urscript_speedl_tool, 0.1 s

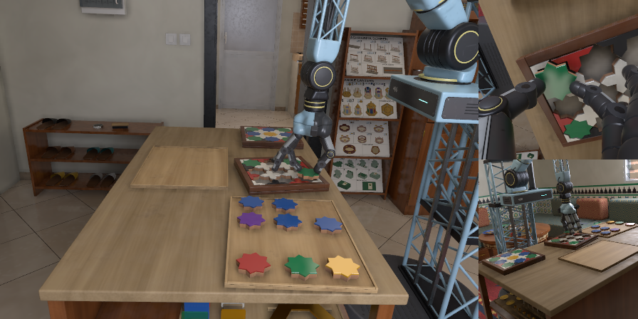R 228 401 1057, 0 100 0, -98 0 19, 35, tips 0 -31 176, 30 97 175, 0 27 177, -30 105 172. Base. Camera 466, 1 34 94, 100 -4 0

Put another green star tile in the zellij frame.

speedl(in_tool([-0.003, 0.018, -0.001, 0.00, 0.00, 0.00]), a=5)
rq_move(221)
set_thumb([0.000, 0.000, 0.000])
set_index([0.000, -0.021, 0.013])
set_middle([0.000, 0.000, 0.000])
set_ring([0.000, 0.000, 0.000])
set_base([0.000, 0.000, 0.00])
